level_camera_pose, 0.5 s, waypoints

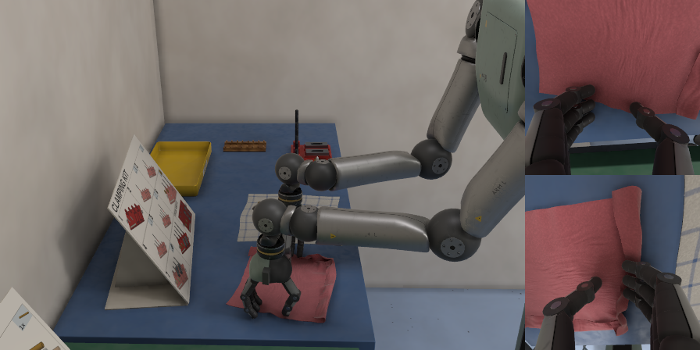R 54 838 1269, -2 99 -10, 21 10 97, 29, tips 0 -24 145, 23 22 146, 0 22 146, -23 22 146. L 4 840 1064, -1 100 0, 97 1 -23, 49, tips 0 34 145, 23 -33 146, 0 -33 147, -23 -33 147. Base. Camera 1699, -1 43 90, 100 2 0
R513709567498599490521510597029t500500500i500500500m500500500r500500500 L501710516499600500597501477049t500500500i500500500m500500500r500500500 B500500500

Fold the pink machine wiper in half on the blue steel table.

R513710567498599490521510597032i500502501m500502501r500502501 L500711511499600500597501477051t500502501r500499500
